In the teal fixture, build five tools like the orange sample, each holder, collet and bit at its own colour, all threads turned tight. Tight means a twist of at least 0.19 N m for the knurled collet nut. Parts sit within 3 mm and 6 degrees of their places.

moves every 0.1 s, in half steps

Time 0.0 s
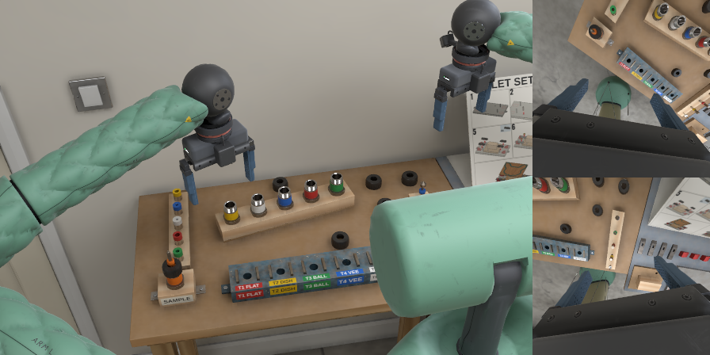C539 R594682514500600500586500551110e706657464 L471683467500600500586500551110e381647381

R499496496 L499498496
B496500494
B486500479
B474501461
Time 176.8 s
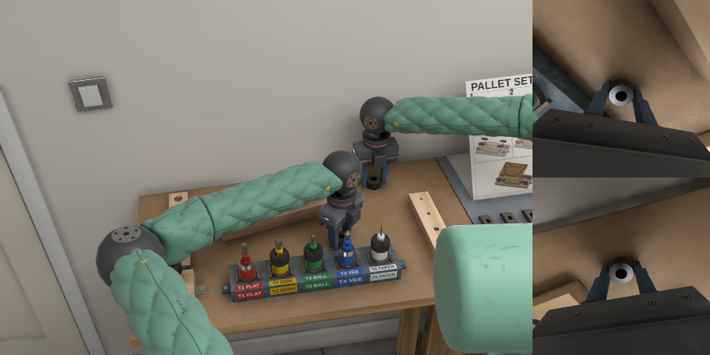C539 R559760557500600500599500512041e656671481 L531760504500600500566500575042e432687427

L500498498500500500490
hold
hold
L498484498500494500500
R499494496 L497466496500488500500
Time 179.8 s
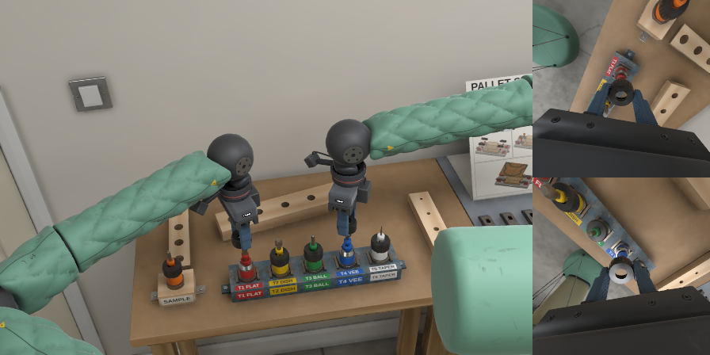C539 R532723480500600500539500592041e657650479 L476723473501600500460500591042e388669382

hold
R504498499 L504498499
R506498499
hold
hold
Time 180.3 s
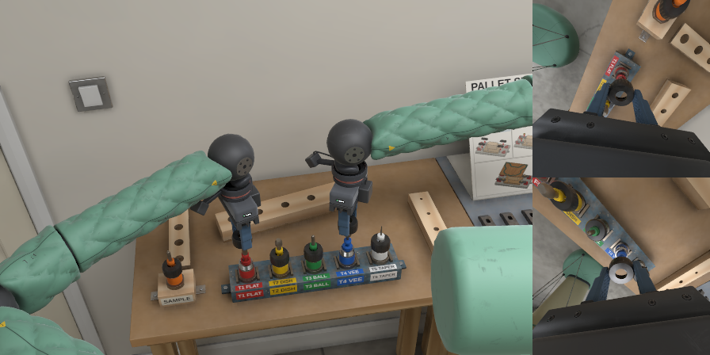C539 R532724480500600500539500592041e658650479 L476724473501600500460500591042e388669383

hold
R500500500 L502500498
R500504500 L504504499
R500510500 L504512499
R502516500 L504516497
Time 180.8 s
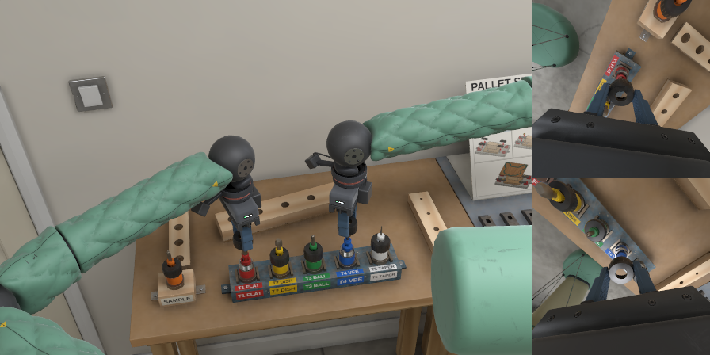C539 R532725480500600500539500592041e657651479 L477725474501600500460500591042e388670383

R502524500 L502522498
R502528498 L502528498500500502500
R502532498e489518506 L500532498
R502532498 L502532498
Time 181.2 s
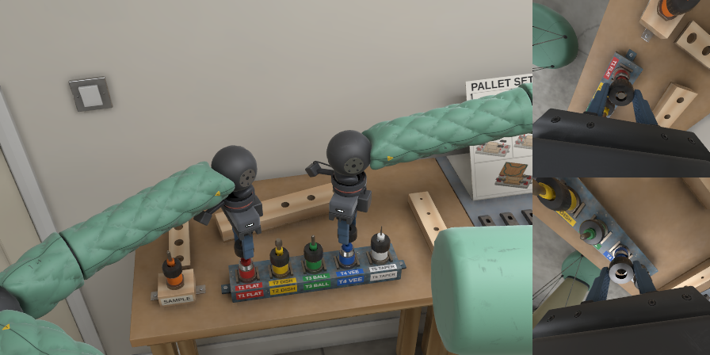C539 R532731480500600500539500592041e657654480 L477731473500600500460500591042e388673383

R500530498 L502530498
R500528498 L502528500
R502526498 L502526500
R502522498 L502522498
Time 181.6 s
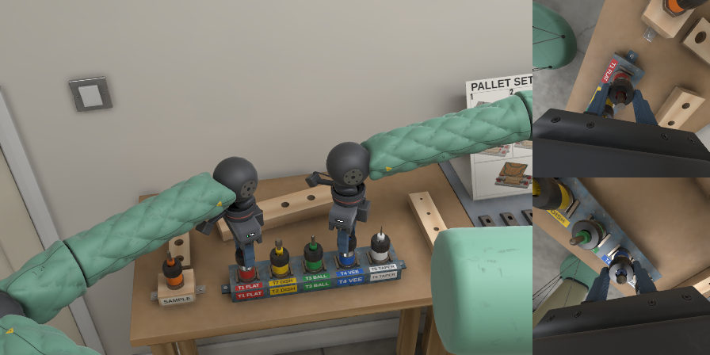C539 R532738480500600500539500592041e656657480 L477738474500600500460500591042e388676383

R502514500 L502514498
R502506500 L502506498
R502502498
L502500498
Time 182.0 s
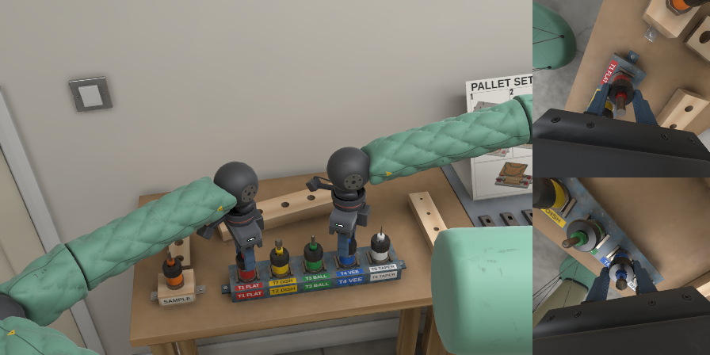C539 R532740480500600500539500592041e656659481 L477740473500600500460500591042e388677383

hold
hold
R502498498500546500500e492504503 L502500498500546500500e504498512
R502498498500592500500 L502500498500592500500
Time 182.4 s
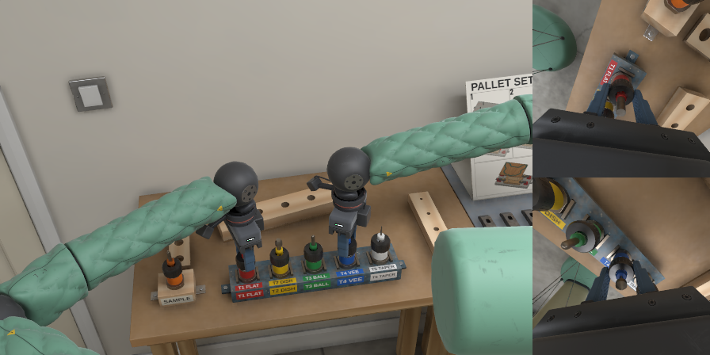C539 R532740480500600500549500587041e656658481 L477740473500600500470500595042e388677384

R500498498500612500500e492502503 L502500498500614500500
R500498498500616500500 L502500498500616500500
R500498498500616500500e488496502 L502500498500618500500
R502498498500616500500 L502500498500618500500e506498509
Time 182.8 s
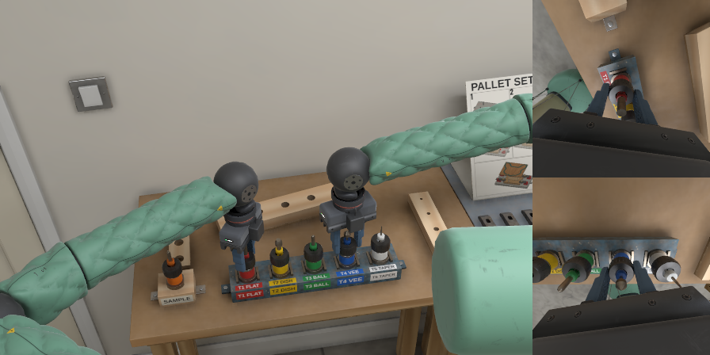C539 R532740480500600500597500524041e655657481 L477740473500600500548500588042e388677384

R502498498500616500500 L502500498500618500500
R502498498500616502500 L502500498500618500500
R500498498500616502500e492504503 L502500498500616500500
R500498498500614500500 L502500498500614500500
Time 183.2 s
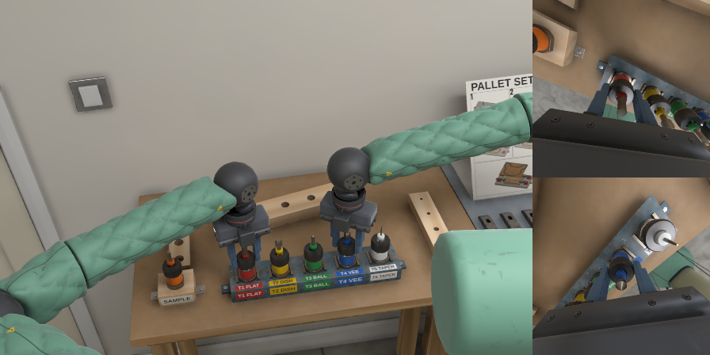C539 R532740480500600500584500445041e655656480 L477740473500600500597500524042e388675384

R500498498500616500500e490500504 L502500498500616500500
R500498498500612502500 L502500498500612500500
R500498498500590502500 L502500498500590500500
R500500498500560502510 L502500498500562500510e506500509
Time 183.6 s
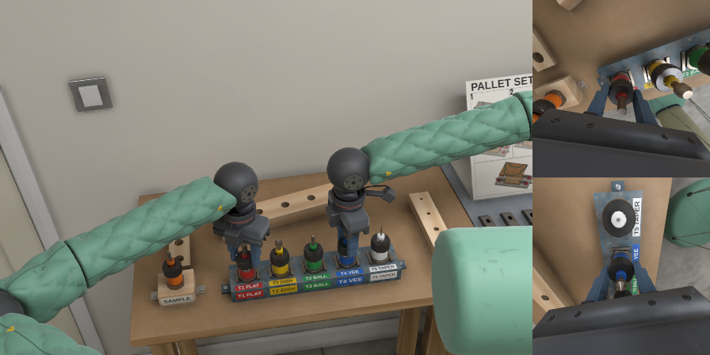C539 R532740480500600500524500403041e655656480 L477740473500600500588500452042e388675384

R500500500500530500500 L502500498500532500500
hold
R500500498502502500500
Re492500503
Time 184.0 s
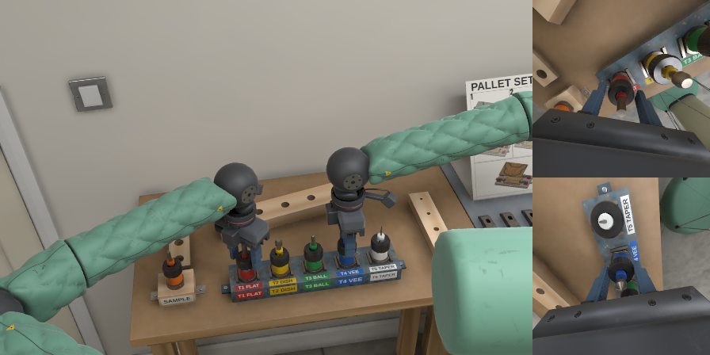C539 R532740480500600500510500401046e655656481 L477741473500600500580500440052e388674384

hold
R502496500500496502500 L502496498500492500500
R502496498500476500500 L502498498500454500500
R502496498500454500500 L502496498500412502500
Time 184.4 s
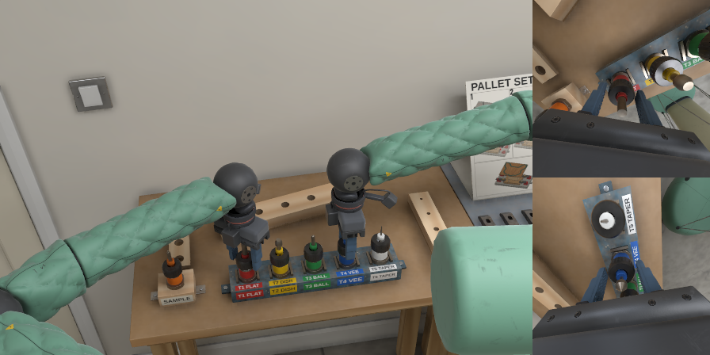C539 R532741481500600501516501401051e655655481 L477741473500600500586500450052e388674384

R500498498500440500500 L502498500500386502500
R502498500500440500500e496510503 L502498500502384500500
R502496500500440500500 L502498498502384500500e503504506
R502496498500440500500 L502496498500382500500
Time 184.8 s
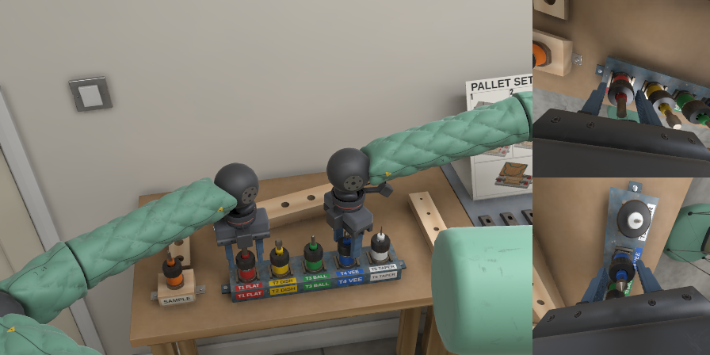C539 R532741481500600500556500417051e655656480 L477741473500600500596500529052e388676384

R502498498500440500500e492508503 L502494498500382500500
R502498498500440500500 L502496498500384500500
R502498498500440500500 L500498498502384500500
R502498498500440500500 L500500498502382500500
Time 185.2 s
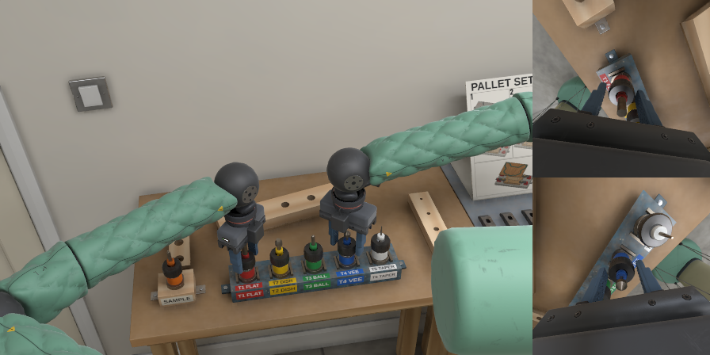C539 R532741480500600500585500448051e655657481 L477741473500600500543500590052e388676384

R502498500500440500500 L502498500500382500500e506508509
R502496498500440500500e492506503 L502496500500382500500
R502496498500440500500 L502496500500382500500
R502496498500440500500 L502496498502384500500
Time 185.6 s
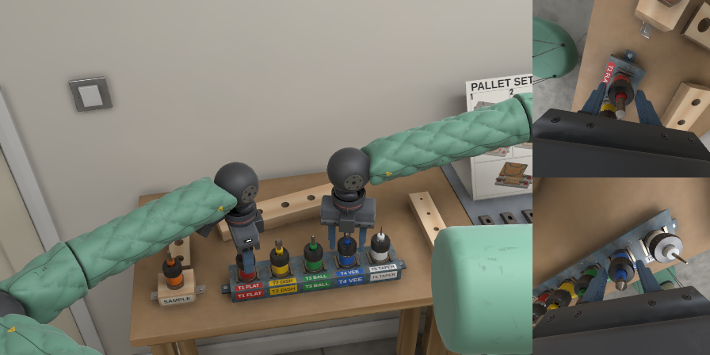C539 R532740480500600500599500489051e656657481 L477741474500600500462500592052e388676384

R502500498500440500500 L502498498502382500500
R500498498500440500500e492506503 L502498498500382500500e504508510
R500498498502440500500 L502498498500384500500
R500496500502440500500 L502496498500382500500
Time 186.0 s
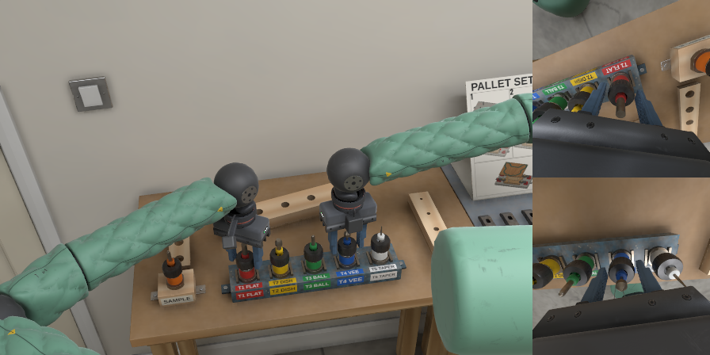C539 R532741480500600500595500532051e656657481 L477741473500600500406500533052e388678384

R502496498500442500500 L502496498500384500500
R502496498500440500500 L502498498500380500500e503508506
R502498498500440500500e494506503 L502498498500384500500
R502498500500440500500 L502496498500384500500
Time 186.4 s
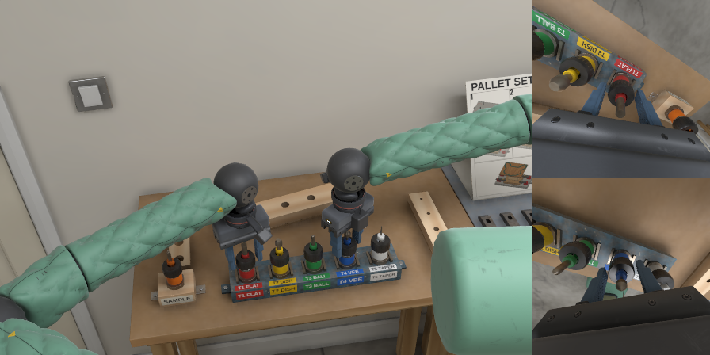C539 R532741480500600500573500568051e656658481 L477741473500600500412500452052e388678383

R502496498500440500500 L502496500500384502500
R502498498500440500500 L502498500500380502500
R500498498500440500500e490506504 L502496500502382500500e503510508
R502498500500442500500 L502498498502384500500
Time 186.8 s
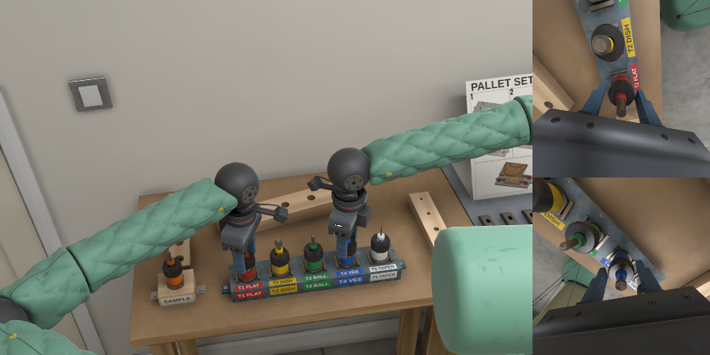C539 R532741480500600500538500592051e656659481 L477741474500600500477500403052e388680383

R502496498502454500500 L499498496500388500500
R502496498502470500500 L502498498500398500500e503508506
R500498498500484500500 L502496498500436500500
L502496500500474500500
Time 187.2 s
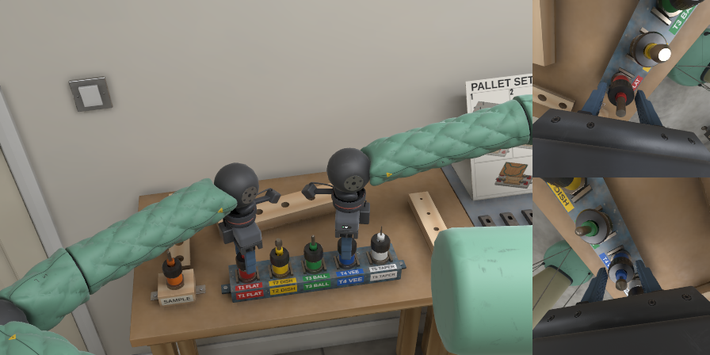C539 R532740480500600501514500599051e656659481 L477741473500600500542501409052e388680383

L502498498500496500500
R502498498500502500460 L502498498500500500460
R502498498500502500460 L502496498500500500460
R502496498500500500460 L500496500500500500460
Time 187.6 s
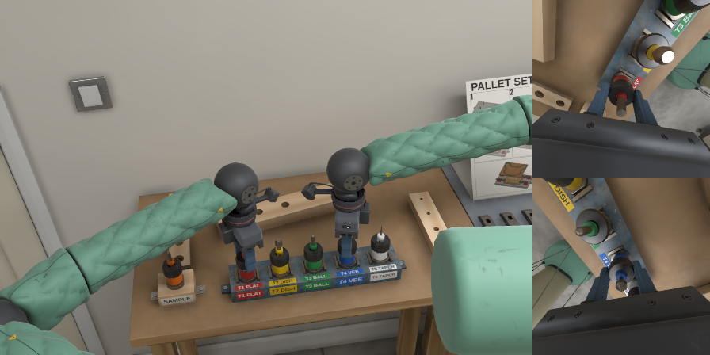C539 R532741480500600500514500599041e656659481 L477741473500600500544500410041e388680383

R502496498500500500490 L502496498500500500490
R502496498500500500490 L502496498500500500490
R502496498500500500490 L502496498500500500490
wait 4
R502498498500546500500 L502496498500546500500
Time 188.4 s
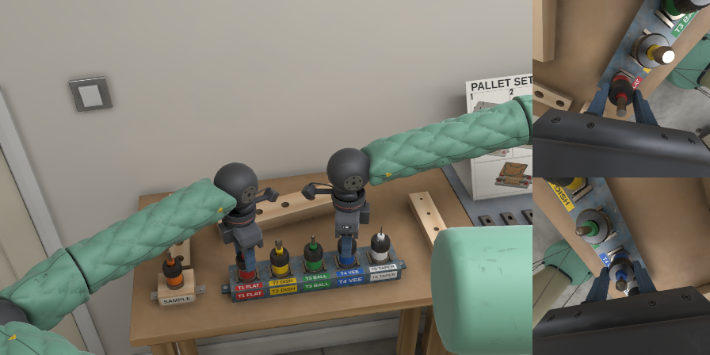C539 R532741480500600500514500599041e656659481 L477741473500600500544500410042e388680383

R502498498500592500500e492504503 L502498498500594500500
R502498498500616500500 L502498498500616500500
R502498498500616500500e488496502 L502498498500616500500
R502498498500616500500 L502498498500616500500e506498509
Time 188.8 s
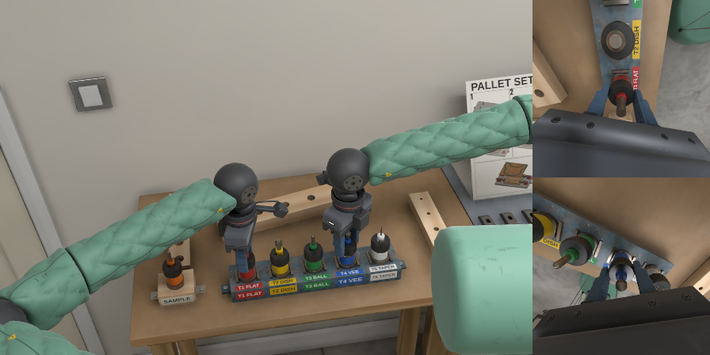C539 R532741481500600500576500565041e656658481 L477741473500600500474500403042e388680383

R502498498500620500500 L502498498500620500500
R502498498500620502500 L502498498500620500500
R502498498500618502500 L502498500500618500500
R502498498500618502500e494504503 L502498500500618500500e504498512
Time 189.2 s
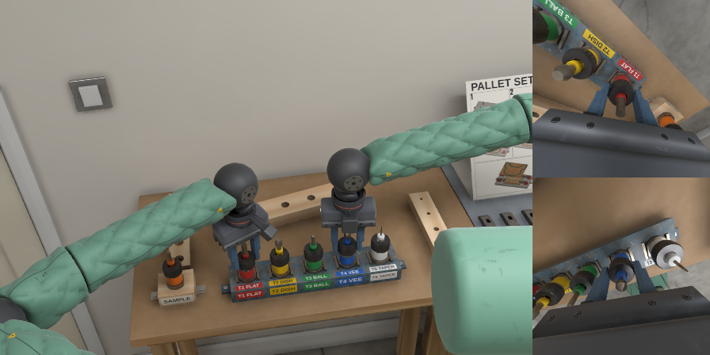C539 R532741481500600501599500487041e656657481 L477741473500600500411500455042e388679383

R500498498500618500500 L502498500500618500500
R500498498500620502500e488496502 L502498498500620500500
R500498498500618502500 L502498498500618500500
R500498498500618502500 L502498498500618500500e506498509
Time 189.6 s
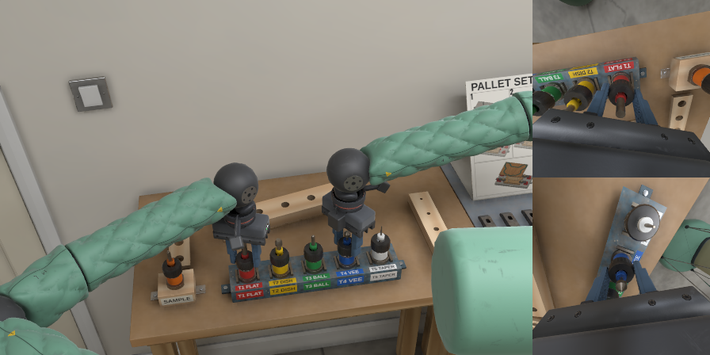C539 R533741480500600500557500418041e655656480 L477741473500600500407500536042e388678383

R500498498500618502500e494506503 L502498498500618500500
R500498498502616502500 L502498498500616500500
R500498498502620502500e492500503 L502498498500620500500
R500498500500618500500 L502498498500618500500
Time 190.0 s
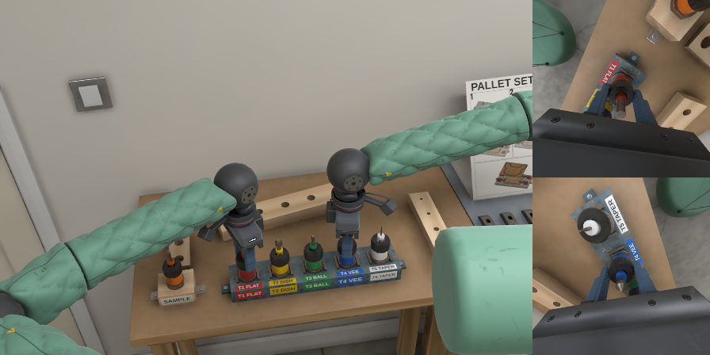C539 R532741480500600500476500403041e655655481 L477741473500600500465500594042e388676383

R500498500500616500500e488496502 L502498498500616500500
R500498500502620500500 L502498498500620500500
R500498500502620502500 L502498498500620500500
R500498500502620502500e492502503 L502498498500620500500e504500512
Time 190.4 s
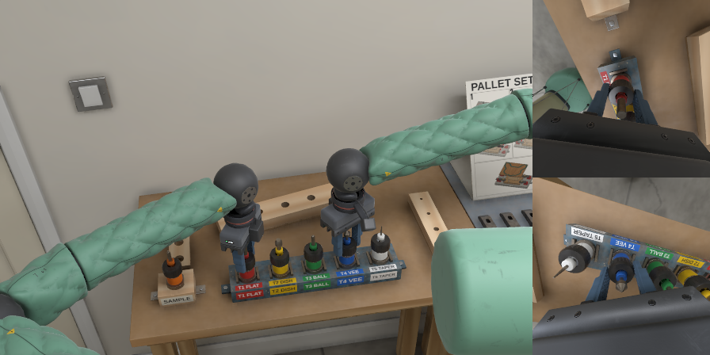C539 R532741480500600500412500452041e655654480 L477741473500600500545500589042e388677383

R500498500500618502500 L502498500500618500500
R500498500500616500500e492498503 L502498498500616500500
R500498500500618500500 L502498498500618500500
R500498500500618500500e488496502 L502498498500618500500
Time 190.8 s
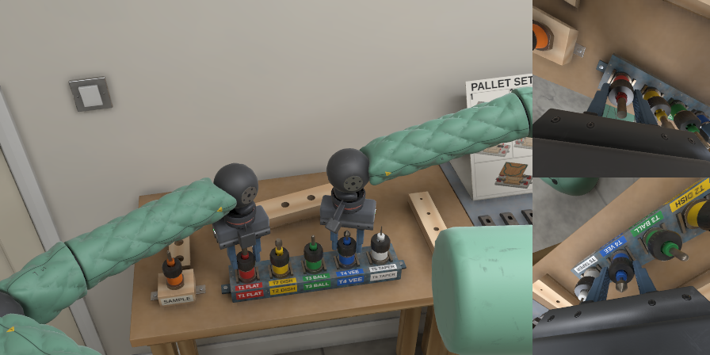C539 R532741480500600500405500532041e654652480 L477741473500600500596500527042e388676383

R502498500500614502500 L502498498500614500500e506498509
R502498500500590502500 L502498498500590500500
R502498500500562500510 L502496498500562500510
R502498500500532500500 L502496498500532500500
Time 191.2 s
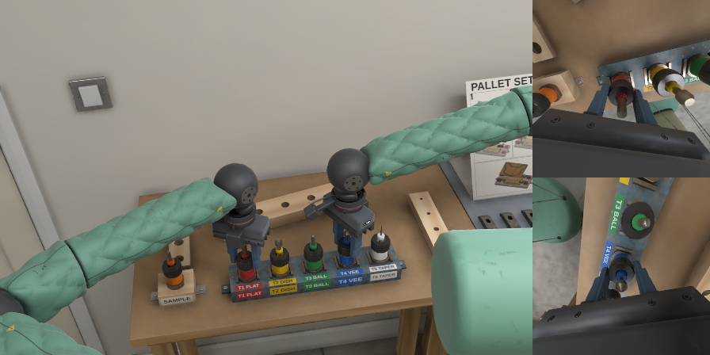C539 R532741480500600500444500583041e654651480 L477741473500600500593500463045e388675384

hold
hold
R502496498500492500500 L502498500500492500500
R502496498500454500500 L502498500500454500500
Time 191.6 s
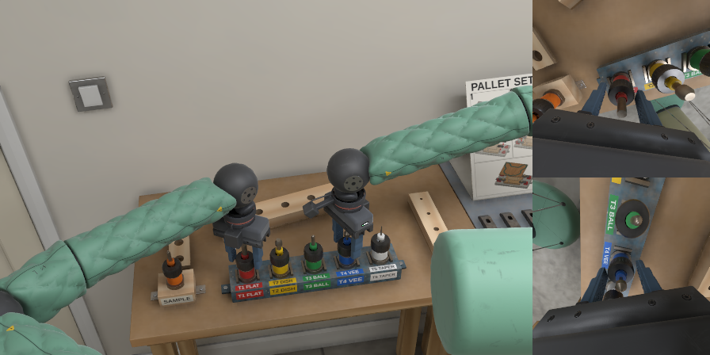C539 R532741481500600500447500585051e654651480 L477741473500600500592500460052e388675383

R500496498500412500500e495510505 L502498498500412500500
R502498498502386500500 L502496498500386502500
R502498498502382500500 L502496498500380502500
R502500498500380500500e492514503 L502498498502380500500e507510505
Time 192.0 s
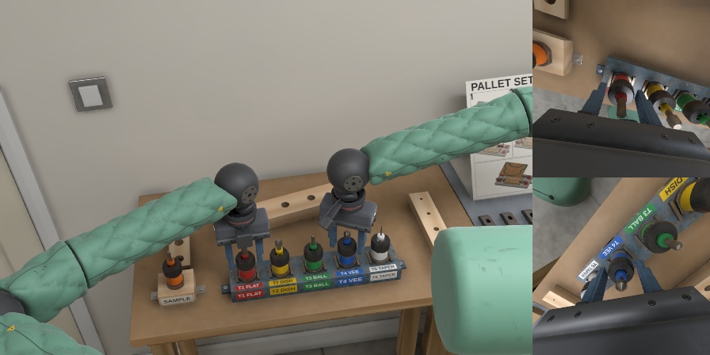C539 R532741480500600501405500530051e654653480 L477741473499600500596501529052e388676384

R500498500500380500500 L502498500502380500500
R500496498500382500500 L502496500500384500500
R502498498500382500500e497518505 L502496498500380500500e504508512
R502496498500384500500 L502496498500384500500
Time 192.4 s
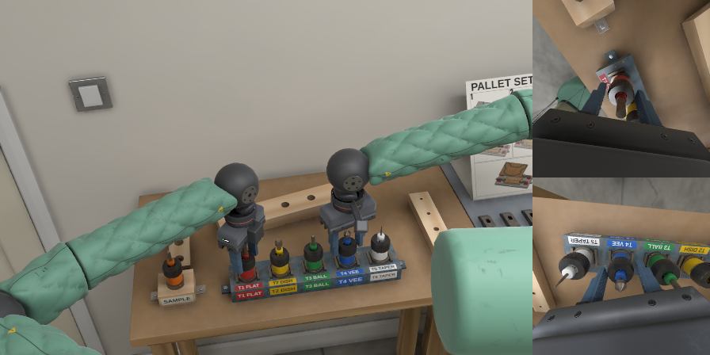C539 R532741481500600500414500449051e655654480 L477741473500600500543500590052e388676384

R502496498502382500500e492510503 L502496498502382500500
R502498498502382500500 L502498498502382500500
R502498498500382500500e492510503 L500498498500382500500e505508507
R502498498500382500500 L500498500500382500500
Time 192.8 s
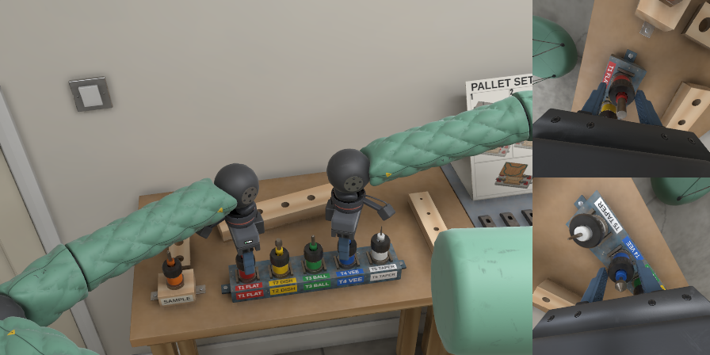C539 R532741480500600500480500402051e655655480 L477741473500600500461500592052e388677383

R502496500500382500500 L502496500500382500500
R502498498500382500500e492514503 L504498497502382500500e505510507
R500498498500384500500 L502498498502384500500
R500498498500384500500e490510504 L502496498500384500500
